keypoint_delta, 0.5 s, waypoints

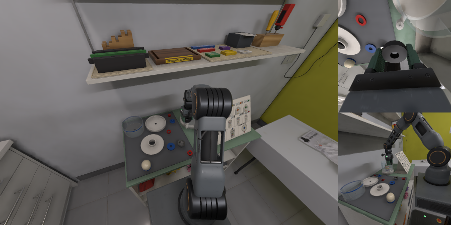R 128 569 556, 0 100 0, 95 0 32, 53. Base. Camera 744, 0 68 73, 100 0 0

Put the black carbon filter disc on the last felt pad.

R552432614508500503492500498 B500500500
